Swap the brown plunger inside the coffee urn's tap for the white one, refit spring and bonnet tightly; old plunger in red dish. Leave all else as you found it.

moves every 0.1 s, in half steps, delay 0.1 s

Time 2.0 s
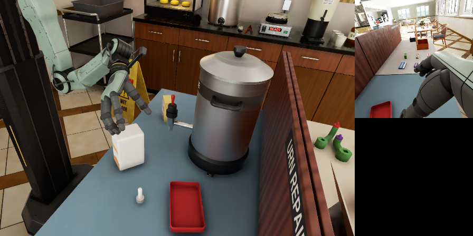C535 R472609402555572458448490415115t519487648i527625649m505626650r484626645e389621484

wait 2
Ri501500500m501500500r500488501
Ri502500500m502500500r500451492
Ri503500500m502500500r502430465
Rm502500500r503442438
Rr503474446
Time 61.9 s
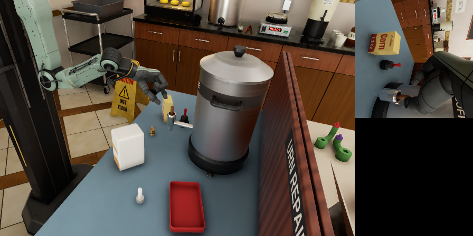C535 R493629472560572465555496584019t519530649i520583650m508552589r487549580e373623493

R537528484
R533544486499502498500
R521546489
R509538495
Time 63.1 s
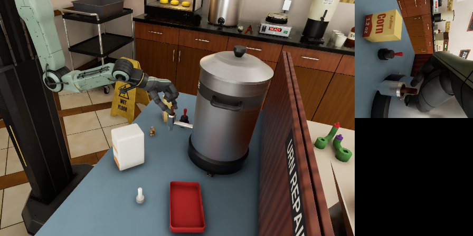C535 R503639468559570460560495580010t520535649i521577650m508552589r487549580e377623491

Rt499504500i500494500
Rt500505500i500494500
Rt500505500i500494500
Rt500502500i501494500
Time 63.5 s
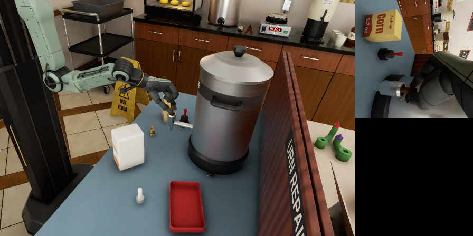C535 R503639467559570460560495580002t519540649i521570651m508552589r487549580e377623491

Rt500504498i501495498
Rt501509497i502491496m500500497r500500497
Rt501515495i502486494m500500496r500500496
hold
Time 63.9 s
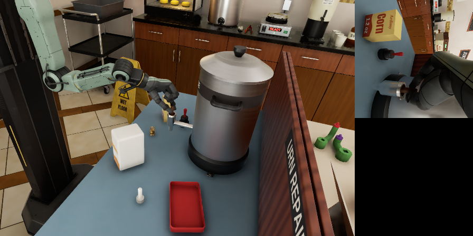C535 R503639467559570460560495580000t520541648i522568650m508552587r487549578e377623491

Rm500500496r500500497
Rm500500496r500500497
Rm500500496r500500497
Rm500500496r500501497
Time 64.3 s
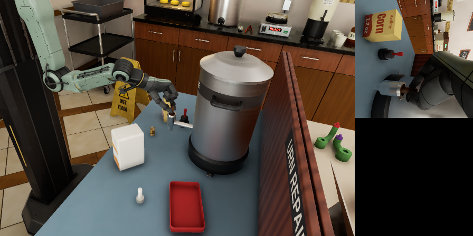C535 R503639467559570460560495580000t519541648i522568650m508552582r487549574e377623491

R498496501m500500496r500501497
R500478500
R500456500m500501497r500501497
R501440497
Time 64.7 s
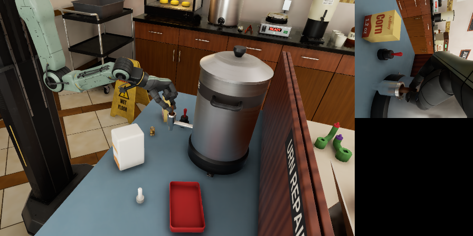C535 R503636467559571460560495580000t520541648i522568650m508553578r487550571e378623491

R502442490
R502456472m500501499r500501498
R503486453501504502500
R513514428500506500500
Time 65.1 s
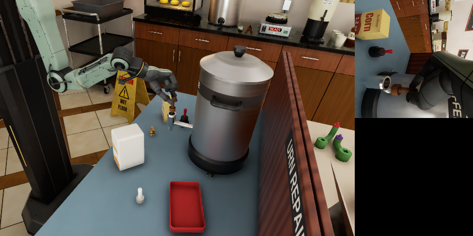C535 R504626463559570460560495580001t519541648i522568650m508554576r486551568e383622489

R516526411500508500500
R515524405500510500500
R512524404500510500500
R512522404500510500500
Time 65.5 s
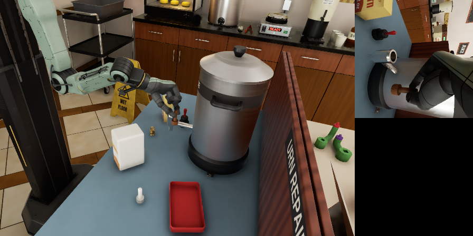C535 R507631444556570457565495576001t519541648i522568650m508555576r486551567e388621483

R514522403498510501500
R514524403497510499500
R514524403499510498500
R514524403500510500500
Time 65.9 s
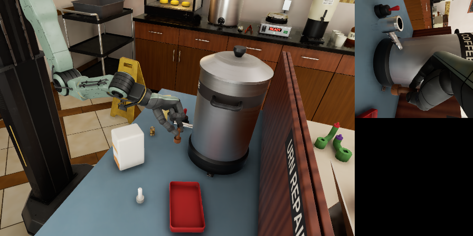C535 R509636422554570453570495571001t519541648i522568650m508555576r486551567e394618475

R512524404500510500500
R513530406498510501500t503514496
R514534408497510499500
R512538413499510498500
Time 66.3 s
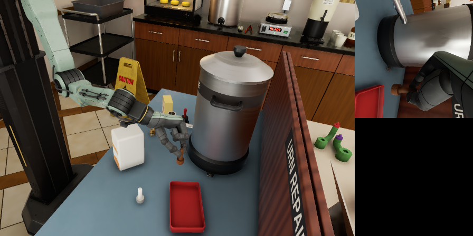C535 R512642400550570449575495566001t519541648i522568650m508555576r486551567e400614465

R511542420500510500500
R510536439500508500500
R506526459498506501500
R503514480
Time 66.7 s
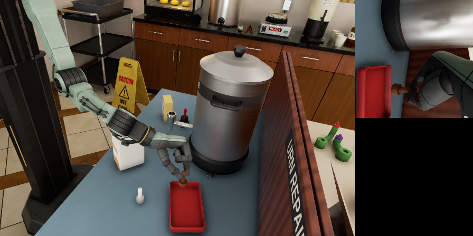C535 R514651384547570446579494561001t520541648i522568650m508555576r486551567e406608456

hold
hold
hold
hold
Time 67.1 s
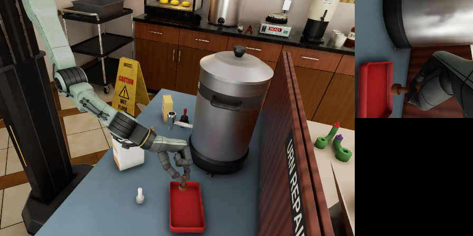C535 R514652382546570445579495561001t520541648i522568650m508555576r486551567e407607454

R504524498502500499500
R505546497
R504554498
R504554498
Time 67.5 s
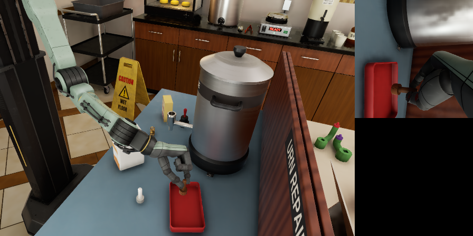C535 R515658382546570446579494561001t520541648i522568650m508555576r486551567e407606453

R500544500
R498532501
R498522501
R500516500
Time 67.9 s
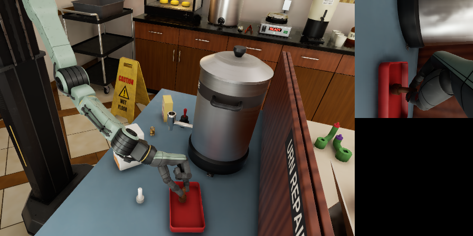C535 R515667382546570446579494561001t520541648i522568650m508555576r486551567e409605452

hold
Rt502510497i502490497
Rt501503499i501497499
Rt500499500i500501500
hold
Rt500499500
Ri499501500
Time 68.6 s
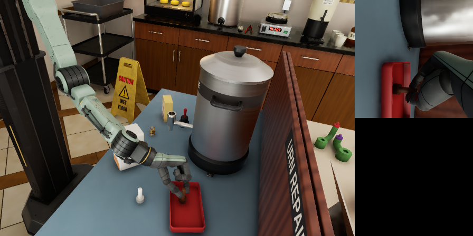C535 R515669382546570446579494561004t519539648i522570650m508555576r486551567e409604451

Rt500497500i499503500
Rt500493500i499509499m500498503r500499504
Rt500490500i499511499m500499504r500499506
Ri499509500m500499509r500499507
Rt500497500m500501506r500499507
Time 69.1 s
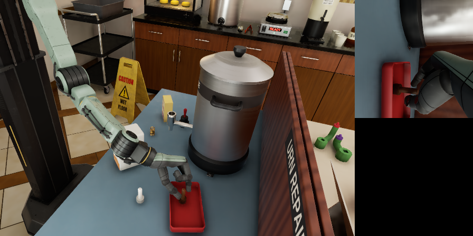C535 R515669382546570446579494561016t519531649i520580649m508553579r487550572e409604451

Rm500500503r500499506
Rm500500503r500499504
Rm500500503r500499502
hold
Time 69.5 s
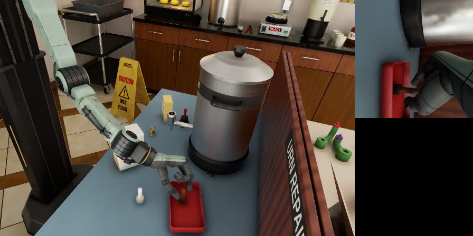C535 R515669382546570446579494561019t519530648i520582650m508553585r487549579e409604451

Rm500500503r500500501
hold
R500496500t500499500i500501500
R500478500
R498458501
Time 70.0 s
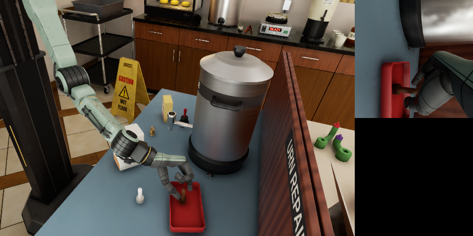C535 R515668382546570446579494561019t519530648i520583650m508553589r487549580e409604451

R496440502
R491436500
R475450499
R455470500500502500500
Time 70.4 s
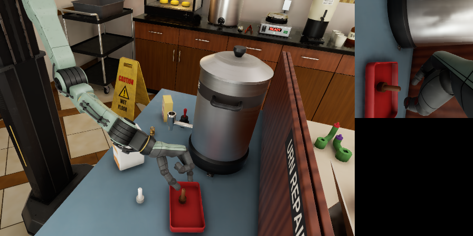C535 R514655382546570446579494561020t519529648i520583650m508553589r487549580e407607453

R431488501500504500500
R416496502500504500500
R407506502500504500500
R408514500500504500500
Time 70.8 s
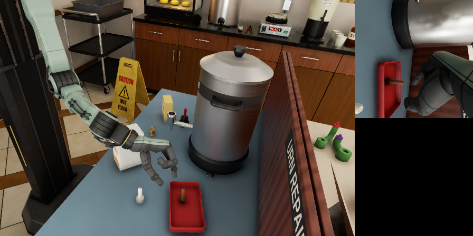C535 R498652382545570445581494559020t519529648i520583650m508553589r487549580e397613459

R417524499501504502500
R431528501
R453524501500502500500
R473516500
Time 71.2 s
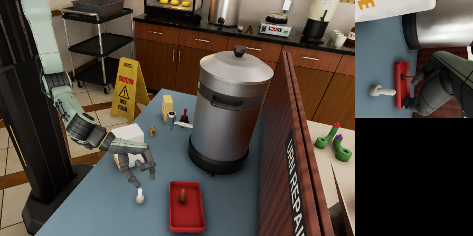C535 R480657383544570444582494557020t519529649i520583650m508553589r487549580e387618466

R488508499
hold
R500502500
hold
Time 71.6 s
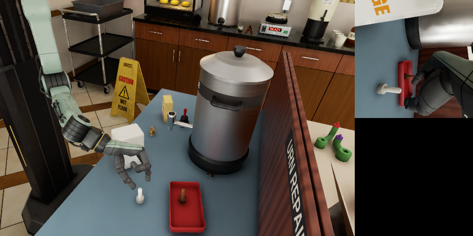C535 R478659383543570444582494556020t519529649i520583650m508553589r487549580e385618467

R500502500
R499516498
R500532496501502502500
R501538497
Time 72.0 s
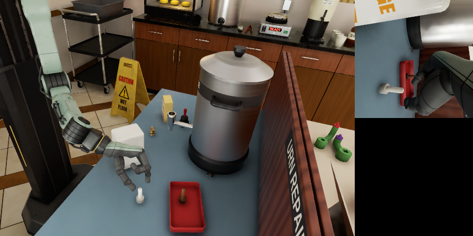C535 R478661382543571444582495556020t519529649i520583650m508553589r487549580e385618467

R502534499
R500530500
R498526501
R498516501
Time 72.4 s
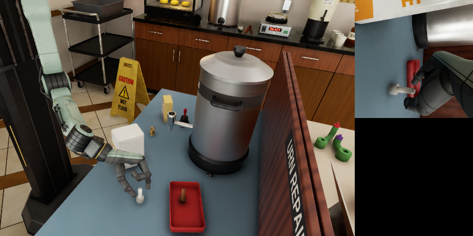C535 R478669382542571444583495556020t519529649i520583650m508553589r487549580e386618467

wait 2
Rt500502500i500498500
Rt500505500i500495500
Ri500495500
Rt500504500i500495500
